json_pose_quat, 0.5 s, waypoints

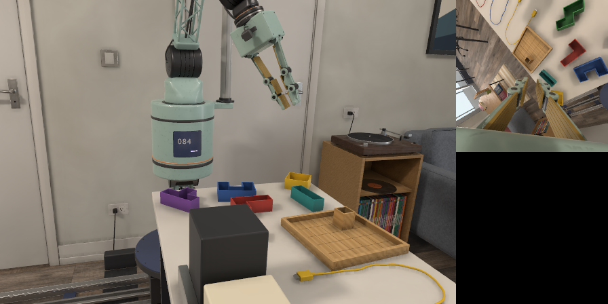R 687 202 346, 27 42 -87, -72 -52 -47, 24. Camera 1596 -239 455, -93 27 -26, 27 96 3
{"arm": {"position": [0.687, 0.202, 0.346], "rotation": [0.254, -0.871, 0.420, -0.031], "gripper": 0.024}}

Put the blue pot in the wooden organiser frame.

{"arm": {"position": [0.665, 0.180, 0.315], "rotation": [0.133, -0.962, 0.205, -0.121]}}
